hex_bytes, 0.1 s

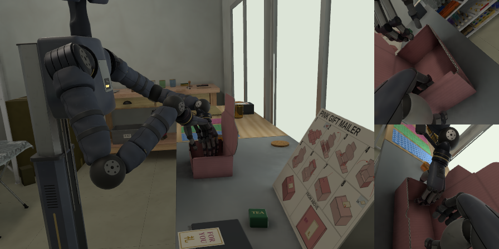R 25 325 1075, 22 97 11, 47 -20 86, 38, tips 15 20 124, 21 73 125, 4 74 125, -13 74 121, -27 76 109. L 61 417 1219, 5 100 -3, -7 4 100, 29, tips 15 -25 124, 21 -69 125, 4 -69 125, -12 -69 122, -27 -71 109. Base. Camera 442, -1 22 97, 100 6 0

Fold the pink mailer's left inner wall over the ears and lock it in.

8578297F778382B8AD9108007EF7FF8008008008008138018008138007FF813800800800800800800800B44800800800800800800800800800800800800800800800800800800
